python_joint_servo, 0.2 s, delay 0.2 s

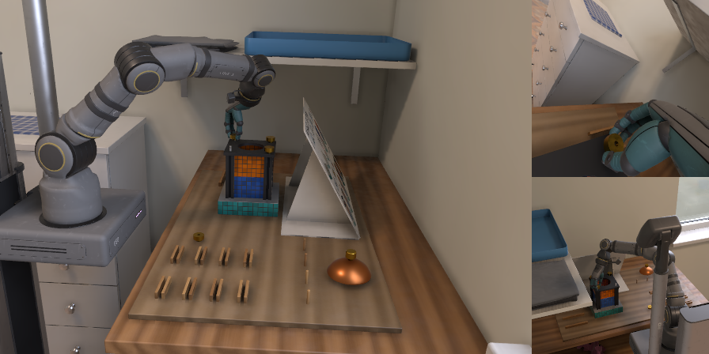R joints 9 39 55 76 6 78 -89, 405 281 997, 0 -1 -100, -58 81 -1, 19, tips 12 23 104, 20 54 106, 5 55 105. Torso joints 494. Base. Camera 579 -1007 1344, -6 94 -34, 100 8 3
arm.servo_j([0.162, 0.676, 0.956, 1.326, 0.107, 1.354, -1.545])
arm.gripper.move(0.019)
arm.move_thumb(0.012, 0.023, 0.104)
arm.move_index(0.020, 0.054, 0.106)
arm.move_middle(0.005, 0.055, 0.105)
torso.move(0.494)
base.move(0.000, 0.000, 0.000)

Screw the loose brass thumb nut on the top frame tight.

arm.servo_j([0.333, 0.212, 0.916, 1.816, 0.377, 0.736, -0.956])
arm.gripper.move(0.004)
arm.move_thumb(0.013, 0.033, 0.102)
arm.move_index(0.019, 0.047, 0.104)
arm.move_middle(0.005, 0.050, 0.104)
